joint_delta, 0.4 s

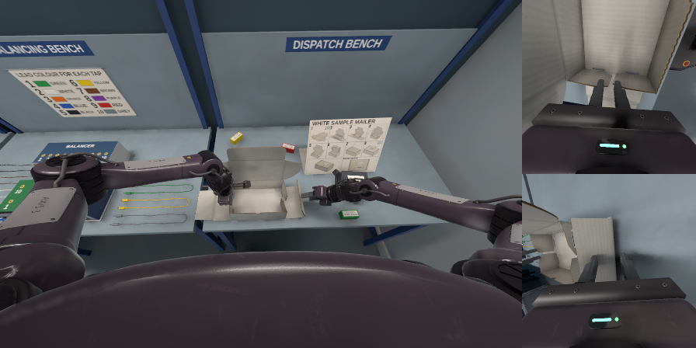R joints 44 62 -90 89 -22 8 112, 443 -228 64, 27 55 -79, 0 -82 -57, 42. L joints 66 33 -103 91 -57 -28 52, 449 123 82, 17 0 -99, -99 2 -17, 18. Torso joints 944. Base. Camera 120 -6 791, 53 -2 -85, -3 -100 0

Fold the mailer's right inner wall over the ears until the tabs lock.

R517459496599500320546519 L488493491480518502487501 B500500500
